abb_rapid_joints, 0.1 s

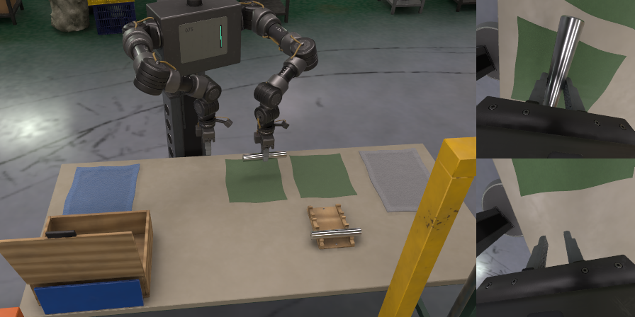R joints 96 14 -119 118 -63 -7 119, 415 -123 122, 0 0 -100, 95 -32 0, 31. L joints 88 7 -111 84 -69 0 59, 529 77 96, 1 0 -100, 95 -32 0, 29. Torso joints 804. Base. Camera 1756 -717 1259, -68 37 -63, 47 88 1
T_ROB_R: MoveAbsJ [96.4,14.4,-118.9,117.8,-62.8,-6.7,118.7], vmax, fine, tool0;
T_ROB_R: g_MoveTo 30.5;
T_ROB_L: MoveAbsJ [88.2,7.4,-111.1,84.1,-68.7,0.0,58.7], vmax, fine, tool0;
T_ROB_L: g_MoveTo 29.4;
Set_torso [804.5];
Set_base [0.0,0.0,0.0];

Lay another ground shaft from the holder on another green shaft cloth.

T_ROB_R: MoveAbsJ [96.3,14.4,-119.0,117.0,-62.7,-6.3,117.9], vmax, fine, tool0;
T_ROB_L: MoveAbsJ [88.3,7.2,-111.1,83.3,-68.8,0.6,58.1], vmax, fine, tool0;
T_ROB_L: g_MoveTo 0.0;
Set_base [-34.7,0.5,-1.7];
